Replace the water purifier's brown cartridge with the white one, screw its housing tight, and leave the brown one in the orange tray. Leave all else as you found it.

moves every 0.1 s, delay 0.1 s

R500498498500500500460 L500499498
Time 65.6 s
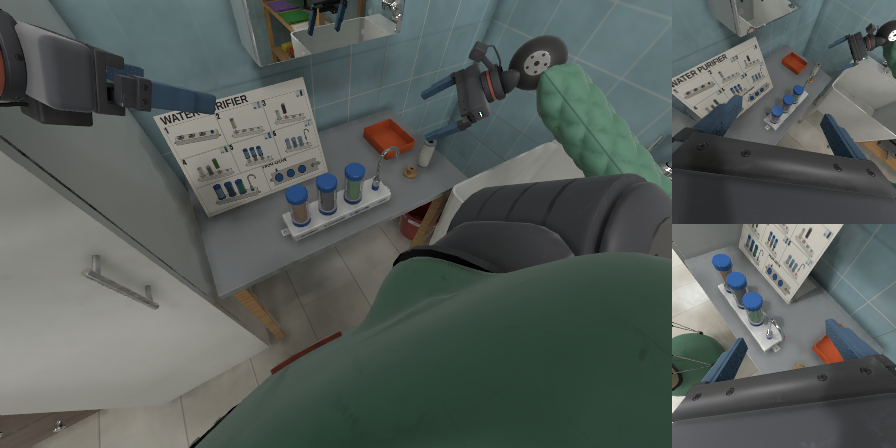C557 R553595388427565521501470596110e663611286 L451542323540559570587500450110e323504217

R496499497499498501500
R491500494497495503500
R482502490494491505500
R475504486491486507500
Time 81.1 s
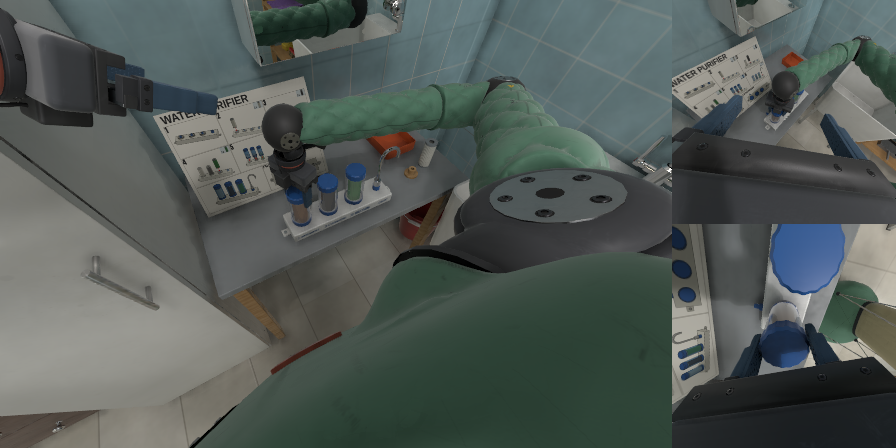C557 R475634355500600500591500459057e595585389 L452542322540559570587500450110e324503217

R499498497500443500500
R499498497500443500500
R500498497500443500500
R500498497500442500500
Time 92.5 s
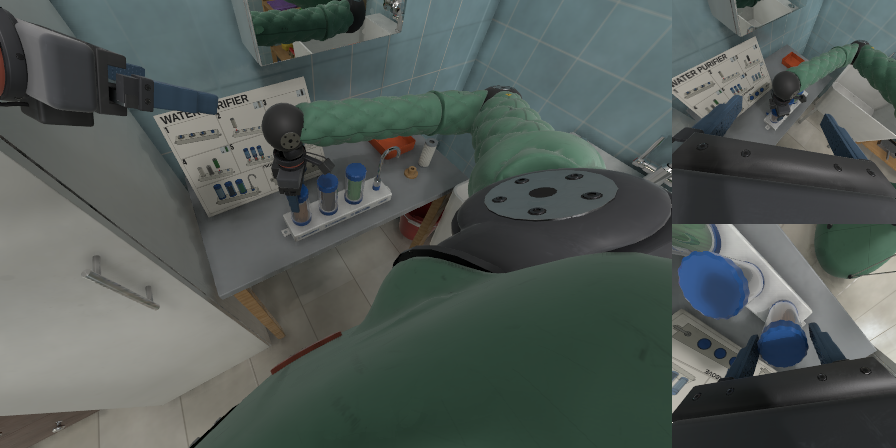C557 R475634355500600500472500404067e596593386 L452542322540559570587500450110e324503217

R500499499500556500500
R500499498500557500500e496511497
R499498498500556500500
R500499498500556500500
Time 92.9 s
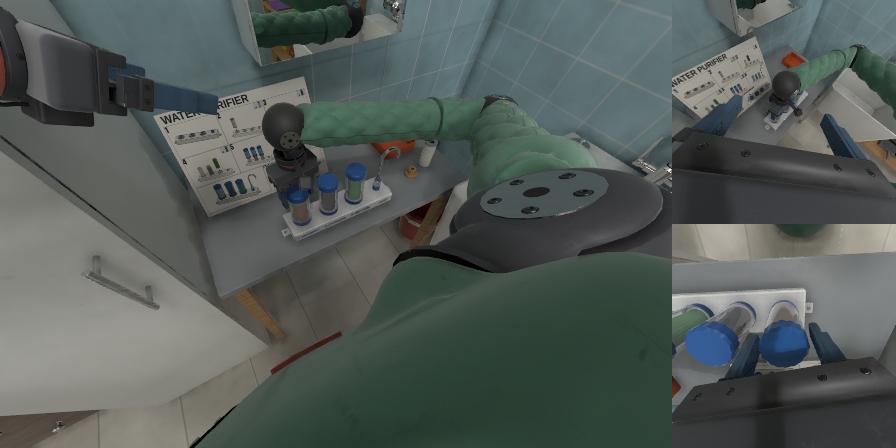C557 R475634355500600500411500455067e595597385 L452542322540559570587500450110e324503217

R500499499500549500500
R500499499500541500500e497507498
R500498499500524500500
R500498498500509500500
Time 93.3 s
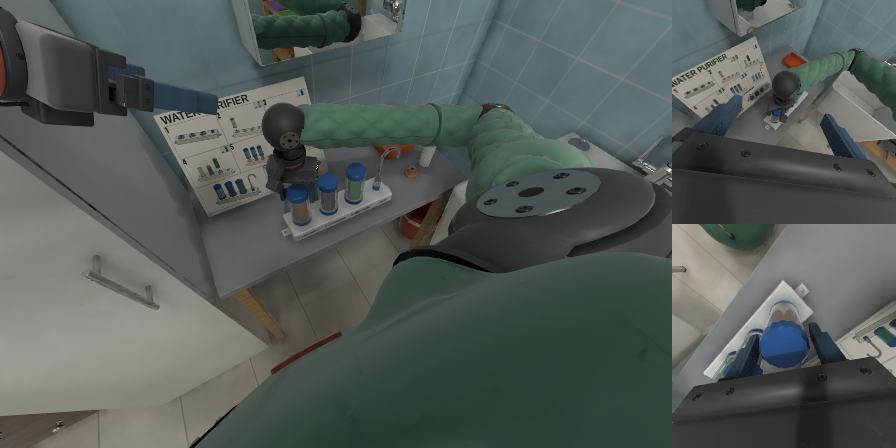C557 R475634355500600500402500519067e595600384 L452542322540559570587500450110e324503217

hold
hold
R500499499501499500460
R500499499501500500460
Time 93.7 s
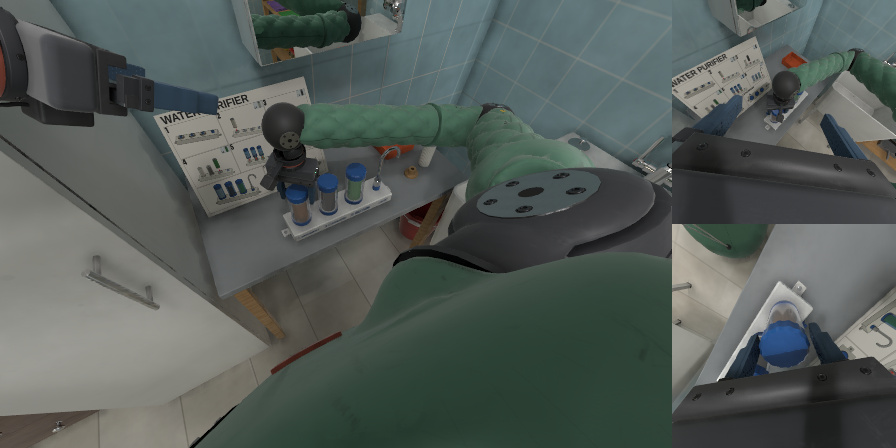C557 R475634355500600500402500522067e595600384 L452542322540559570587500450110e324503217

R500499499500500500460
R500498499500500500460
R500498499500497500490
R500498499500484500490
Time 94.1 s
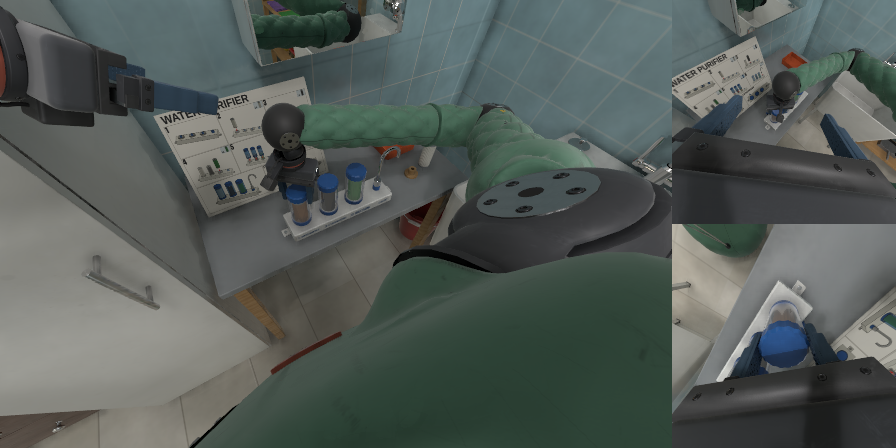C557 R475634355500600500402500521057e595600384 L452542322540559570587500450110e324503217

R500498499500468500490
R500498499500455500500
R500498499500448500500
R500498499500445500500
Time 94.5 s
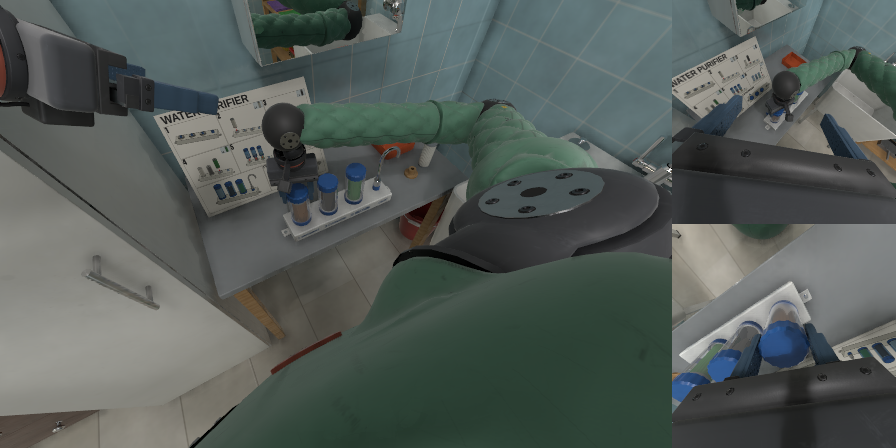C557 R475634355500600500407500463057e595597385 L452542322540559570587500450110e324503217

R500498499500443500500
R499498498500442500500e497489506
R499498498500443500500
R499498498500443500500
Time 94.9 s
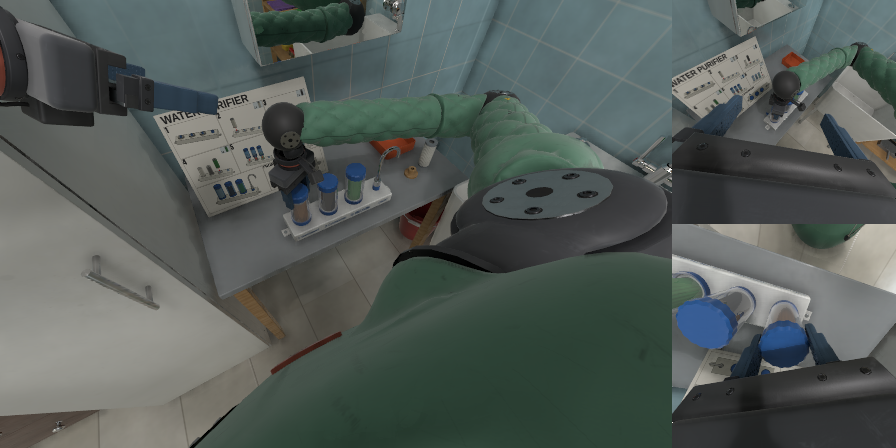C557 R475633355500600500464500407057e595592387 L452542322540559570587500450110e324503217

R499498498500444500500
R499498498501443500500
R499498498501443500500
R499498498501444500500
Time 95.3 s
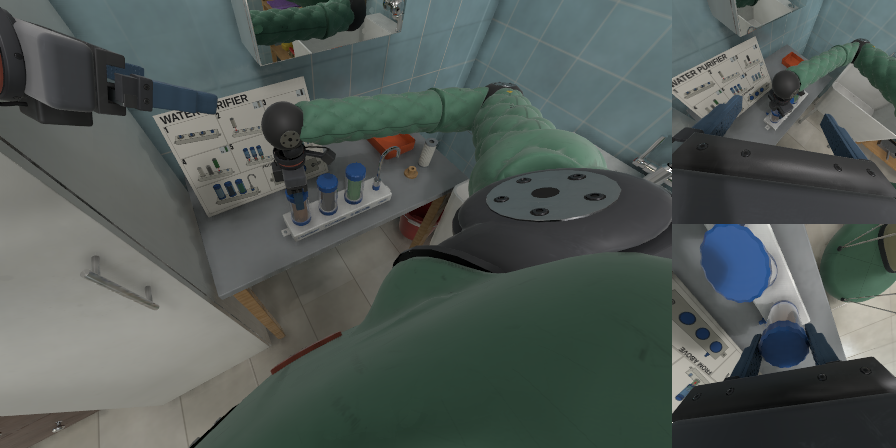C557 R475633355500600500543500410057e595589388 L452542322540559570587500450110e324503217

R499498497501443500500e497491504
R499498497500443500500
R499497497500444500500
R499497497500442500500
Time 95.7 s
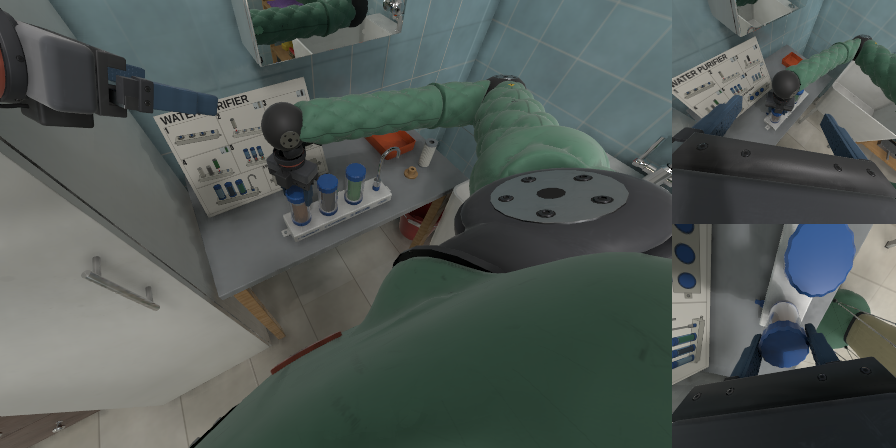C557 R475634355500600500595500470057e595585389 L452542322540559570587500450110e324503217

R499497497500442500500
R500497497500443500500
R500496497500443500500
R500496497500444500500e497491504
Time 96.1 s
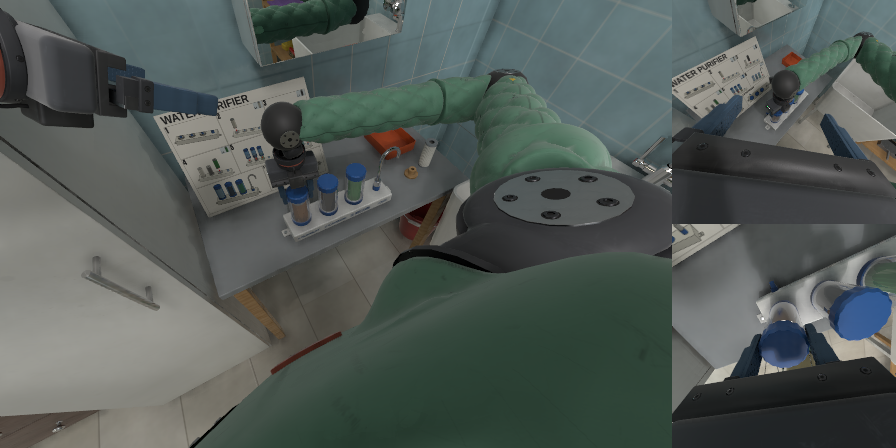C557 R475633355501600500587500549057e595583390 L452542322540559570587500450110e324503217

R500496497500443500500
R500496497500449500500
R500495497500459500500
R500495497500476500500
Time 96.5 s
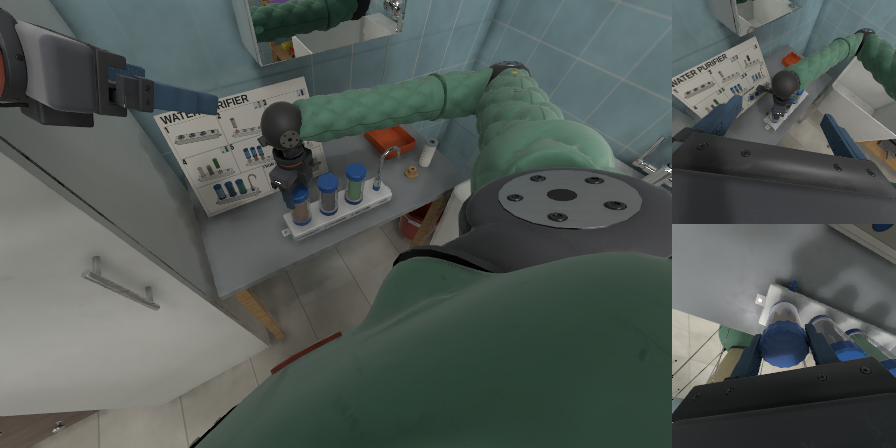C557 R475633355500600501533499594057e595580391 L453542322540559570587500450110e324503217

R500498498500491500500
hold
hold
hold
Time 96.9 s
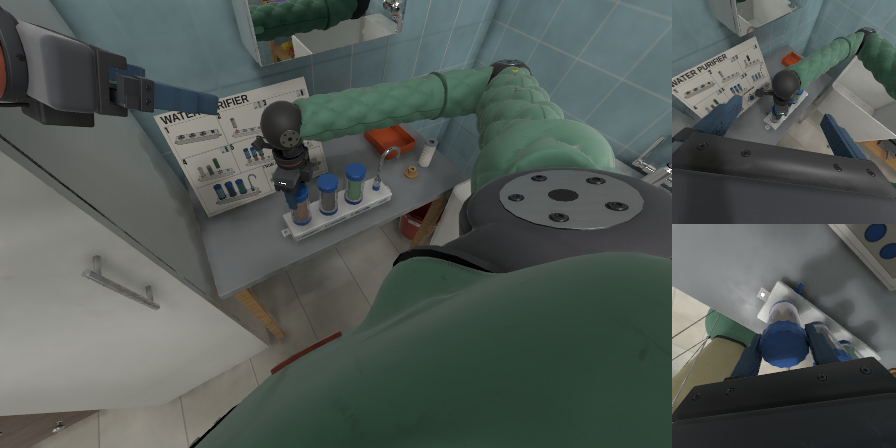C557 R475633355500600500525500597057e595579391 L452542322540559570587500450110e324503217

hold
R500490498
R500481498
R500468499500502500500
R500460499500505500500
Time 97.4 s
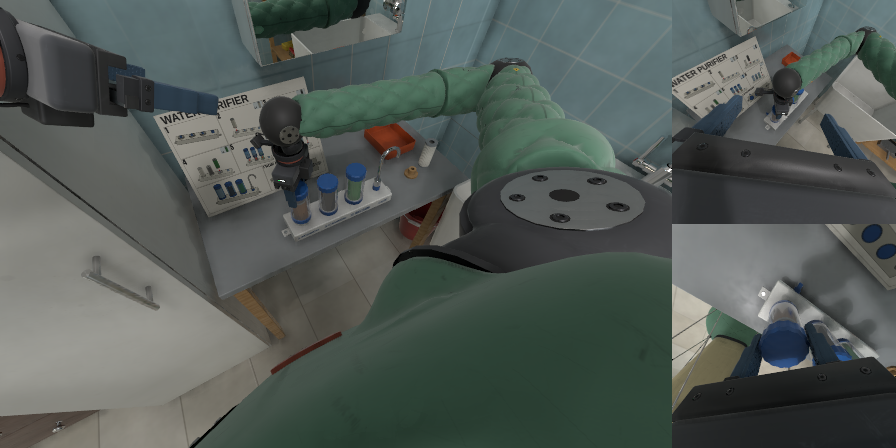C557 R475628355500600500525500597058e594577392 L452542322540559570587500450110e324503217

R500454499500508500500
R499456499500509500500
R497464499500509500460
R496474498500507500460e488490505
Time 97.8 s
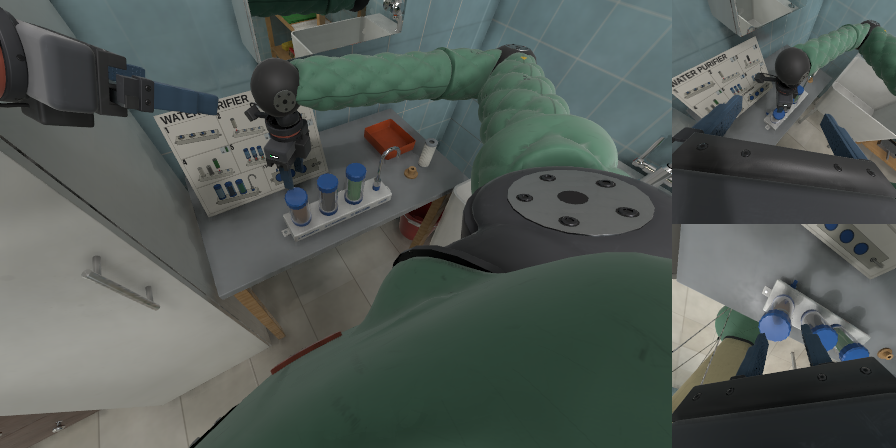C557 R474610355500600500536500593047e593571394 L452542322540559570587500450110e324503217

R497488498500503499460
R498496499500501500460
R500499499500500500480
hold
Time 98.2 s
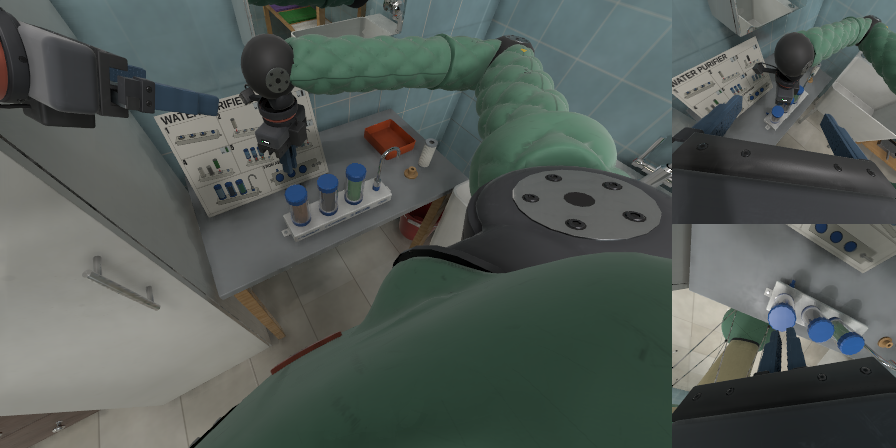C557 R474606355500600500541500591000e591569394 L452542322540559570587500450110e324503217

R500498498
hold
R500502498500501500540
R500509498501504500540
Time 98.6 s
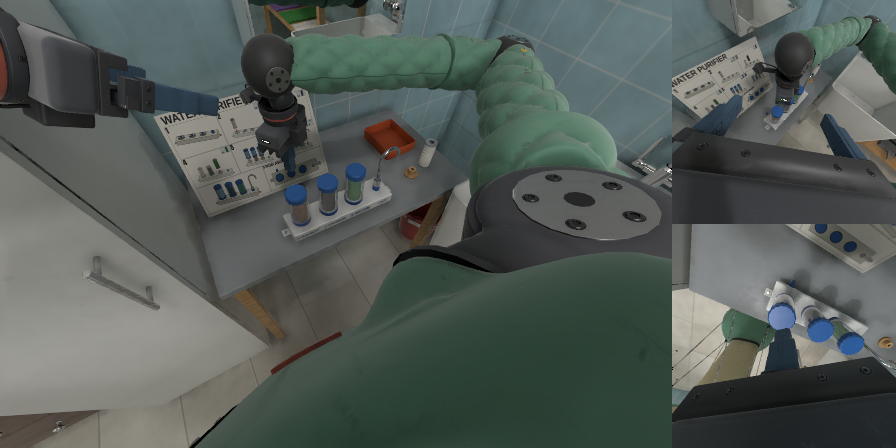C557 R474607355500600500541500591000e591570394 L452542322540559570587500450110e324503217

R501515497501506500540
R501517495501506500540
R501518494501506500530
R501518495502507500500
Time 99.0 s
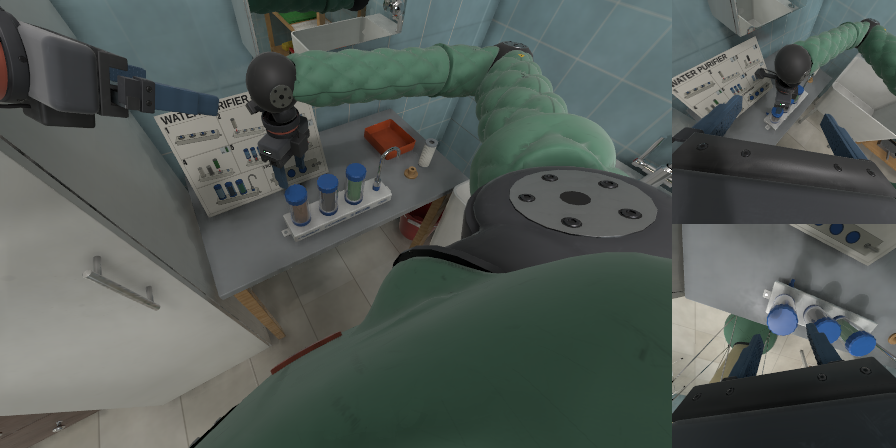C557 R474614354500600502548499587070e592573393 L452542322540559570587500450110e324503217

R501518496502507500500
R500518497501507500500
R500518499501507500500
R500518500501507500500
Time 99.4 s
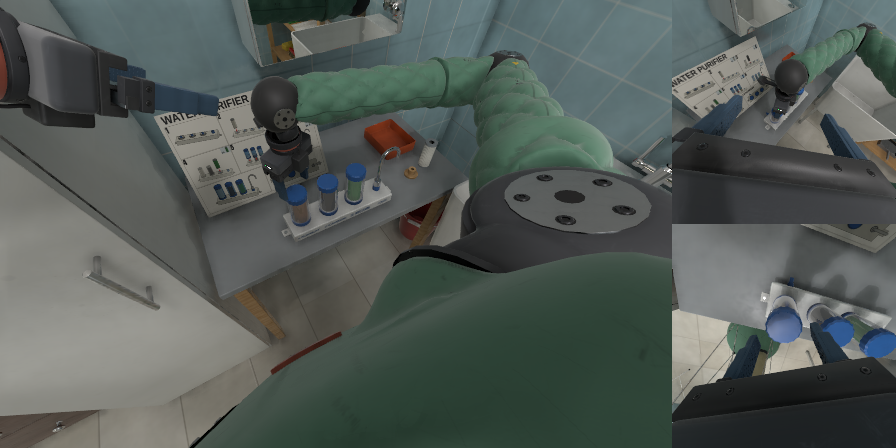C557 R474621353501600503556497583070e592576393 L452542322540559570587500450110e324503217

R501518500501507500500
R501518499502507500500
R500518499502506500500
R500516499
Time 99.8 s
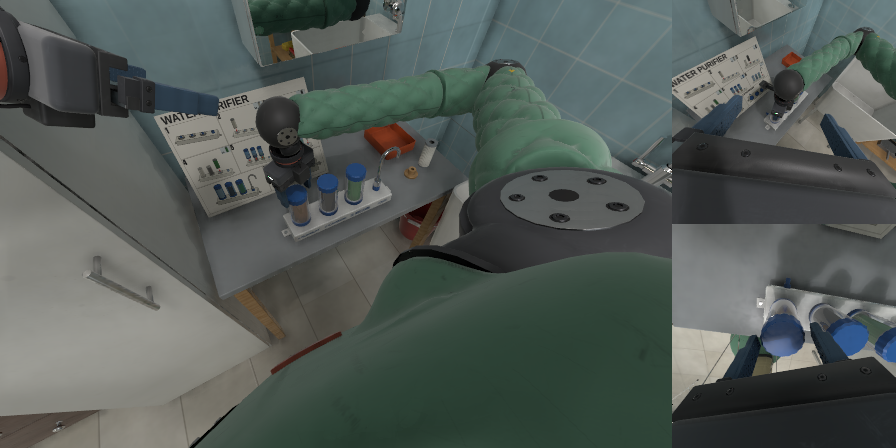C557 R474630354501600505565495576070e592580392 L452542322540559570587500450110e324503217

R500511500500501500500
R500504500
hold
hold
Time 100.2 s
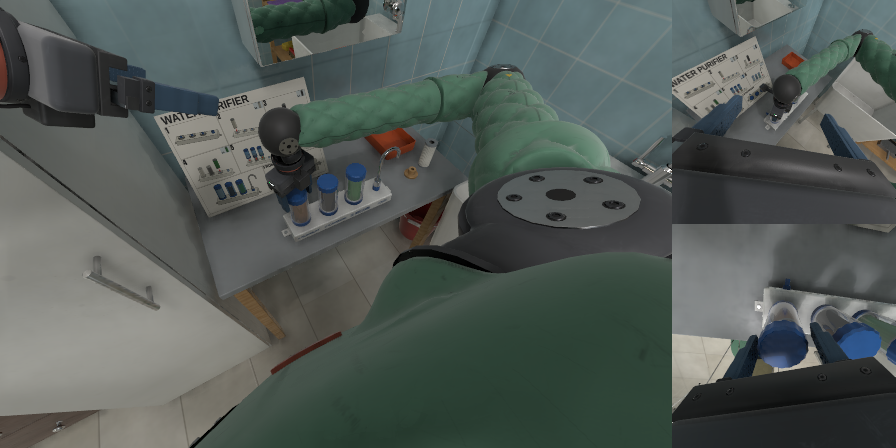C557 R474634354501600505566495575070e593582391 L452542322540559570587500450110e324503217

hold
R500498498500500500460
R500498498500500500460
R500498499500500500460
R500499499500500500490
R500497500499500500490
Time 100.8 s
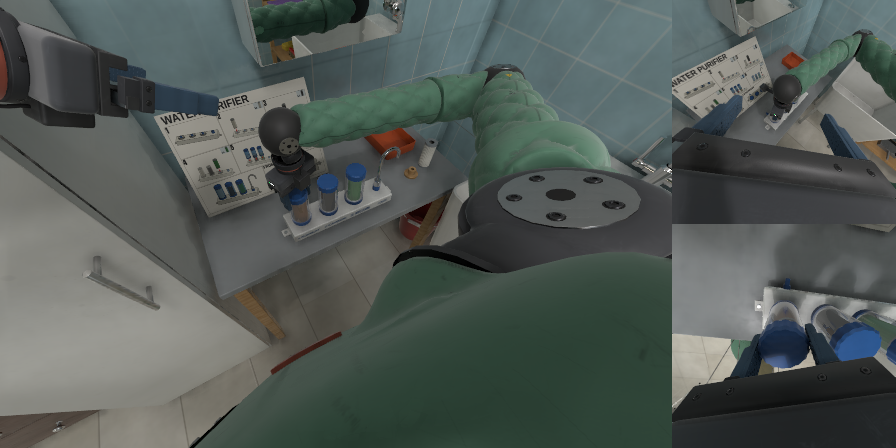C557 R474634354501600505566496575057e593582391 L452542322540559570587500450110e324503217

R501493501496500501490
R501491502496500501500
hold
R500497499499500500500
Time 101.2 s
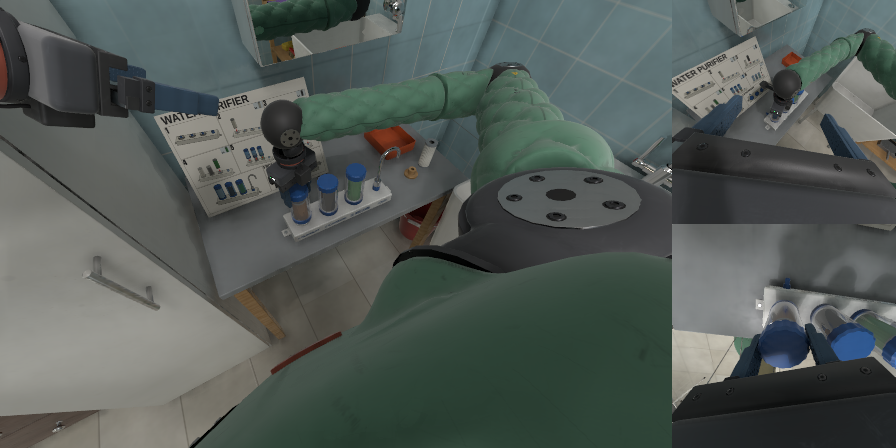C557 R475632355500600501566499575057e595580391 L452542322540559570587500450110e324503217

hold
hold
R500491498
R500481498
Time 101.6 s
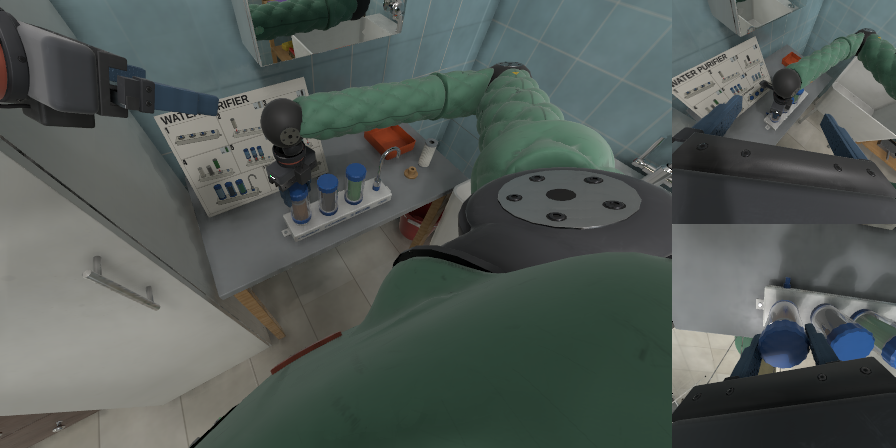C557 R475631355500600500566500575057e595580391 L452542322540559570587500450110e324503217

R500469498500501500500
R500461498500502500500
R500457499500502500500e493482506
R499457499500502500500
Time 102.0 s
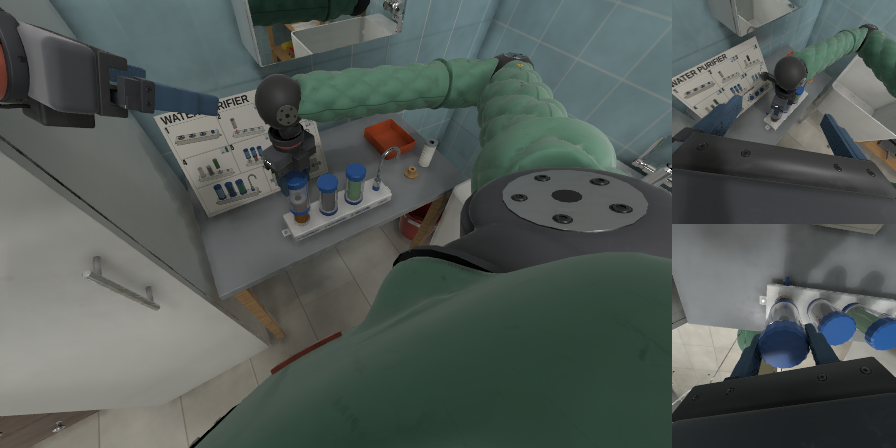C557 R475617355500600500567500574057e594574392 L452542322540559570587500450110e324503217

R497464498500502500500
R492475498500502500500
R481487498500502500500
R469498497500503500500
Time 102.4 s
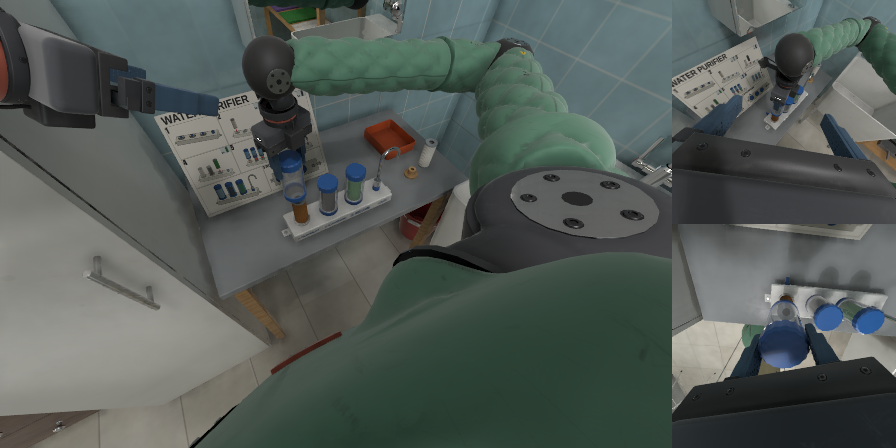C557 R471606355500600500569500572057e588571395 L452542322540559570587500450110e324503217

R460512496500504499500
R457523497501504500500
R458531497501504500500
R463535497500504501500
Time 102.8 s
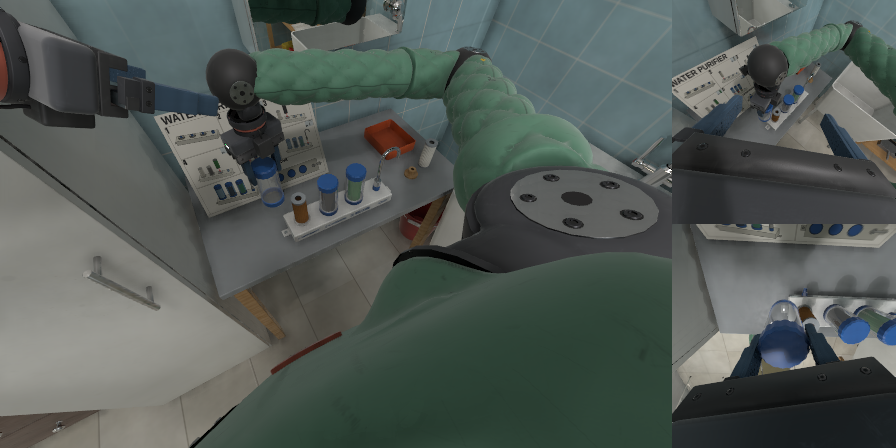C557 R455615354501600500573500568057e570578398 L453542322540559570587500451110e325503217

R467540497500504501500
R472543497501504501500
R480540498501503501500
R487535499e488516496
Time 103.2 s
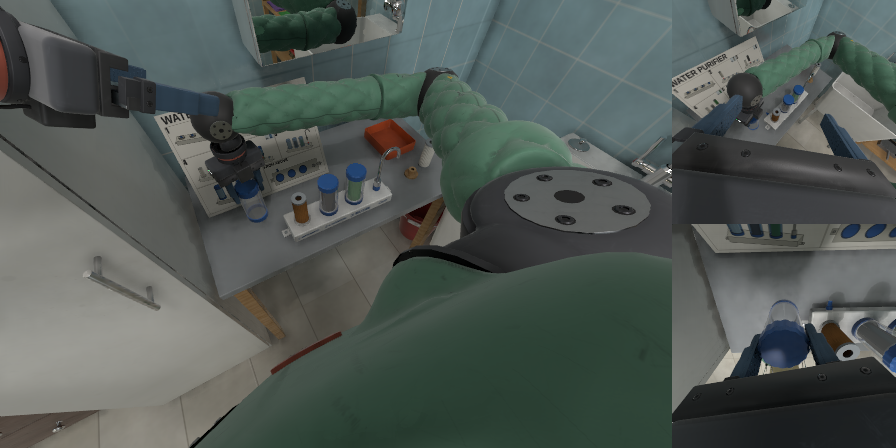C557 R443630353500600500577500564057e561586398 L453542322540559570587500451110e325503217

R493527500500501500500
R497519499500501500500
R499514499
R500511499
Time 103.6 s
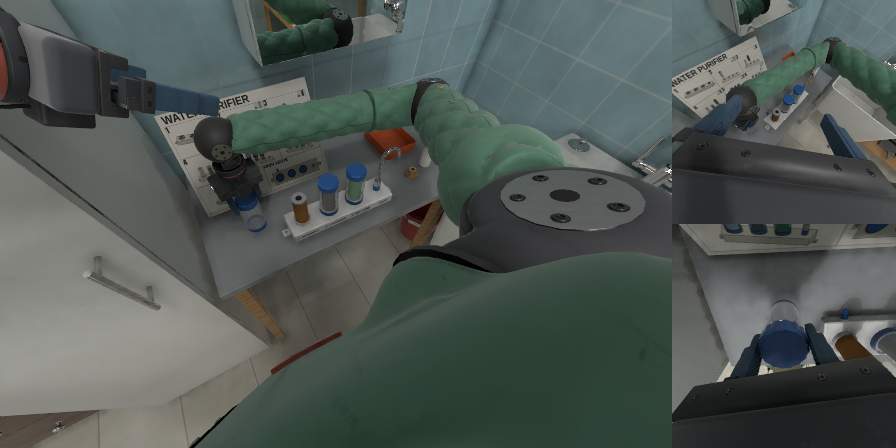C557 R441642353500600500578500563057e559592396 L453542322540559570587500450110e325503217

R501508499
R501506498
hold
hold
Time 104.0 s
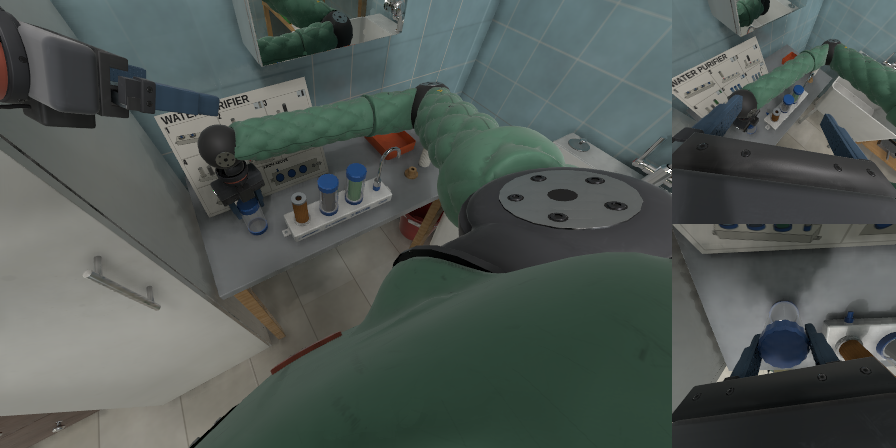C557 R441645353500600500578500563057e559594396 L453542322540559570587500450110e325503217

hold
R500500499
R500501499
R500498499
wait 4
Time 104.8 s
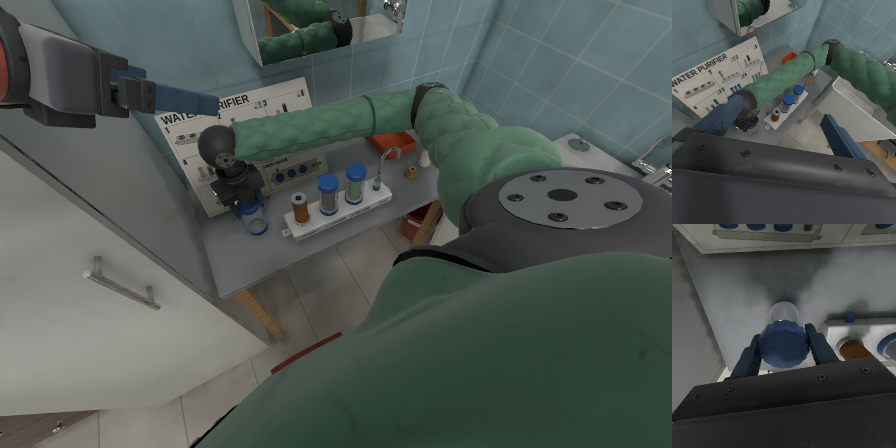C557 R441645353500600500578500563057e559594396 L453542322540559570587500450110e325503217

R501498499
R501499499500500500513
hold
hold
hold
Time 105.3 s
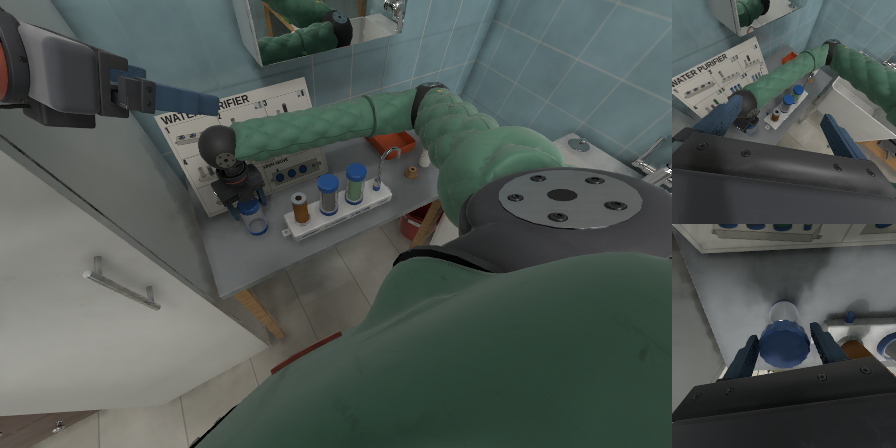C557 R441645353500600500578500563070e559594396 L453542322540559570587500450110e325503217

R500497499
R500490499
R500481499501501500500
R502469500502505500500
R504460500503511499500
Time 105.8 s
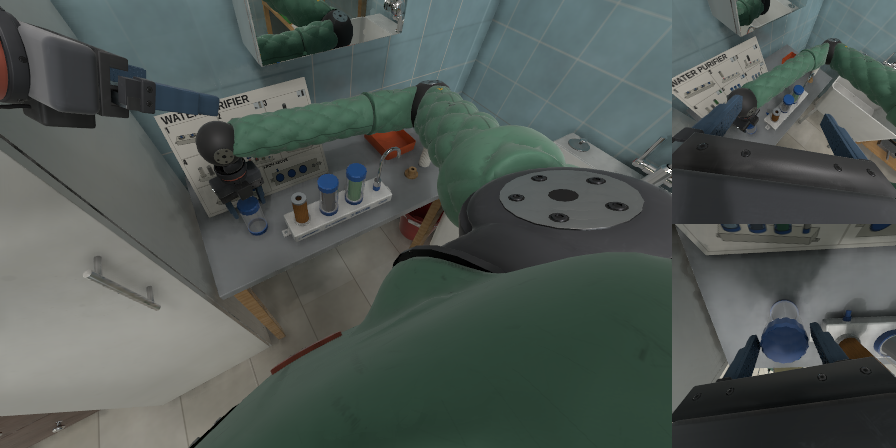C557 R441640353500600500578500562070e558591397 L453542322540559570587500450110e325503217

R511457503506519499500
R520462504508525499500
R533473506510531500500e519474505
R544485506511535501500e530473503
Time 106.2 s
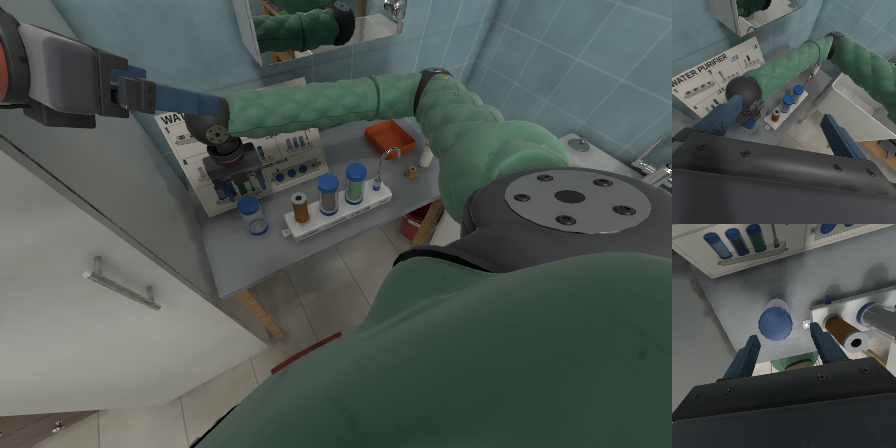C557 R447624355502600509593495536070e562583399 L453542322540559570587500450110e325503217

R551494503513537503500e536478499
R552501498512535504500e535481496
R545503493510528503500e529488496
R534503491507519502500
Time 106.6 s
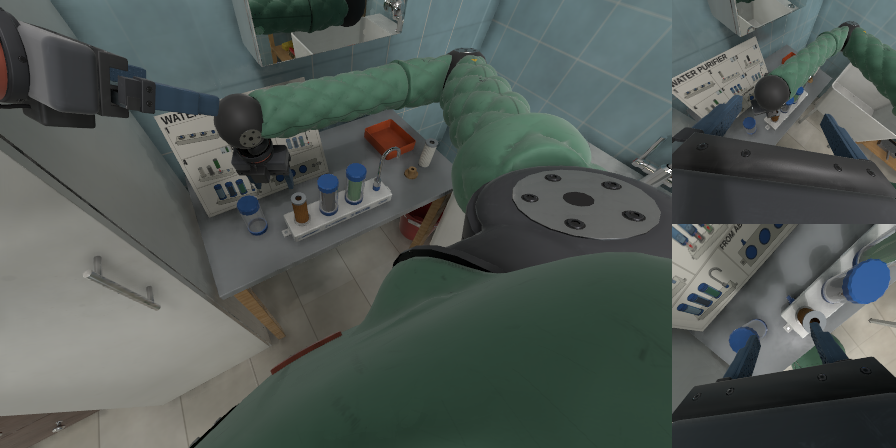C557 R467623356506597524599497486070e577574398 L453542322540559570587500450110e324503217

R521505493504510501500
R510506496502504500500
R503504498
hold
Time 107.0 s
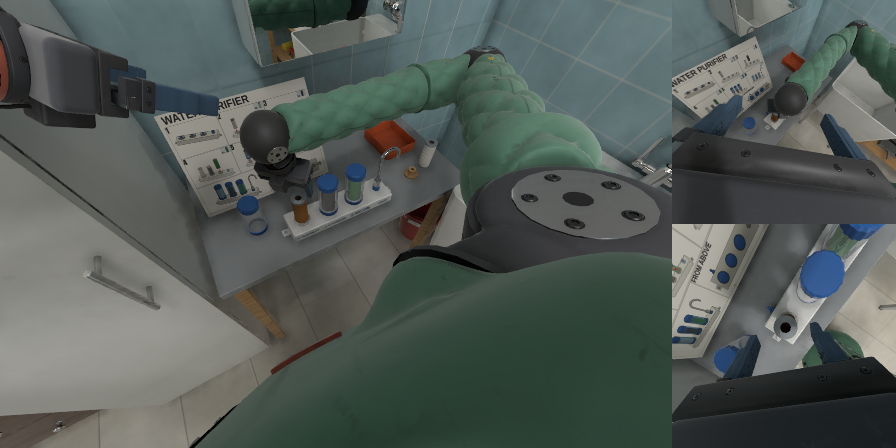C557 R474625354508596528596500472070e581576397 L452542322540559570587500450110e324503217

R500499499500500500500
hold
hold
hold
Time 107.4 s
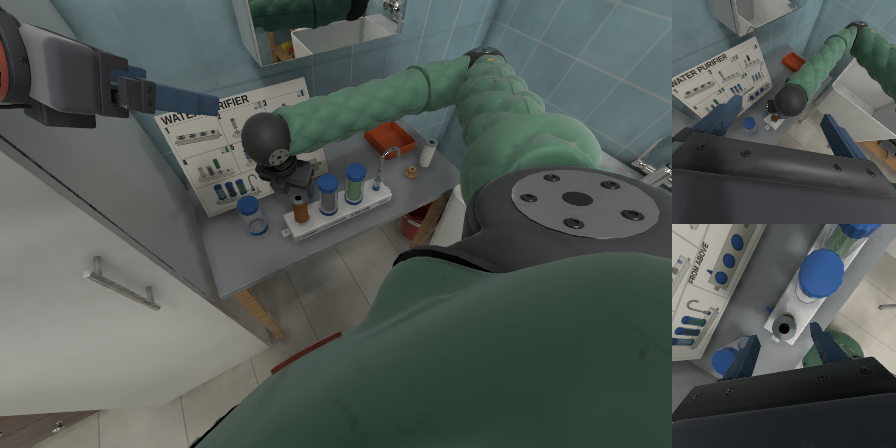C557 R475625354508596528596500472070e581576396 L453542322540559570587500450110e324503217

R500504500500500500492
R500511501
R501519503
R501525504
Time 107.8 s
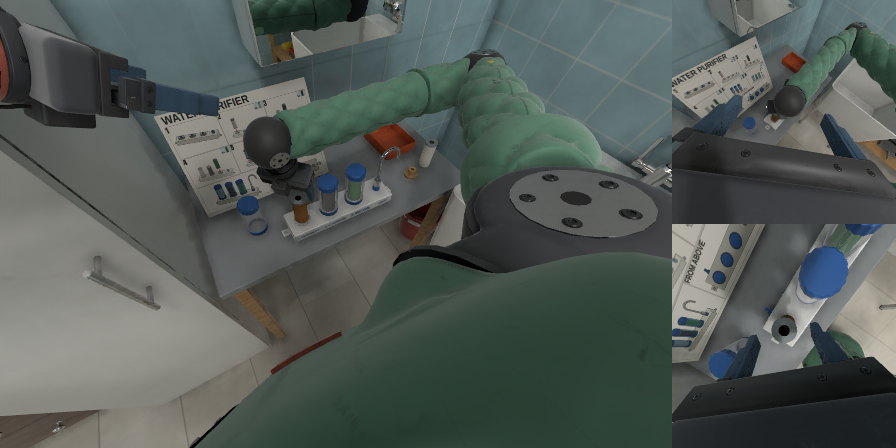C557 R475630355508596528596500472070e582578396 L453542322540559570587500450110e324503217

R502527504
R502525503
R501520502 L500499498
R500513501
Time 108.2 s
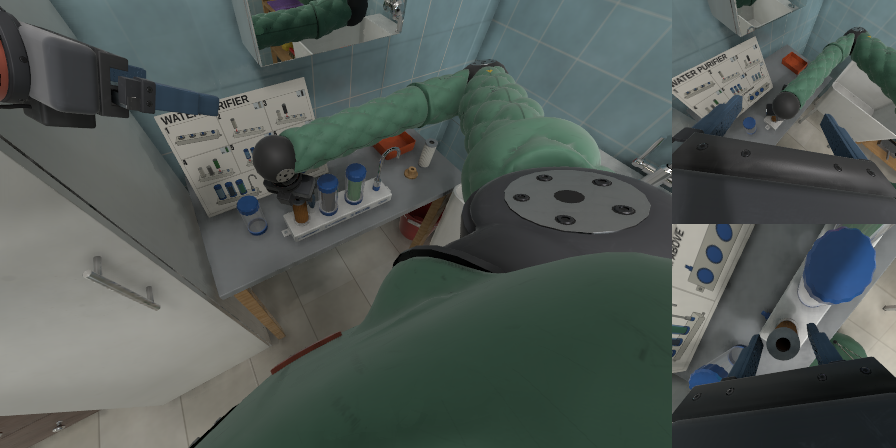C557 R475641357508596528596500472062e585582394 L452542322540559570587500450110e324503217

R499505500
R500501499
hold
hold
R500498498500500500460
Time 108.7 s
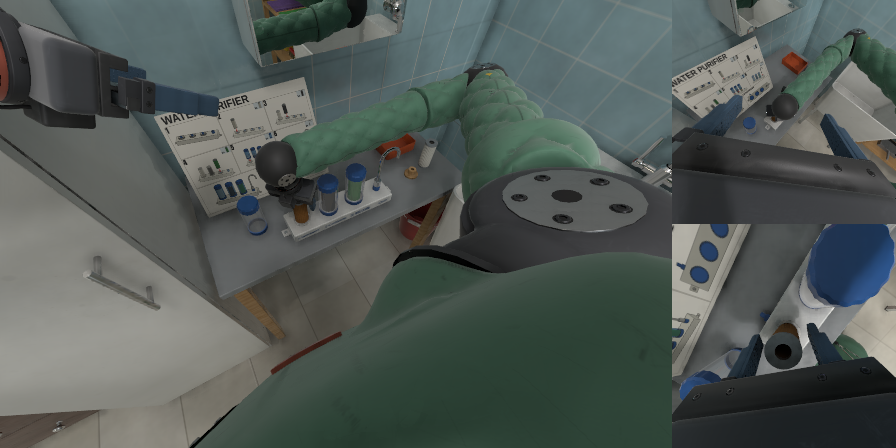C557 R475643358508596528596500472062e585582394 L452542322540559570587500450110e324503217

R500498498500500500460
R500499499500500500460
R500499499500500500460
R500499499500500500462
hold
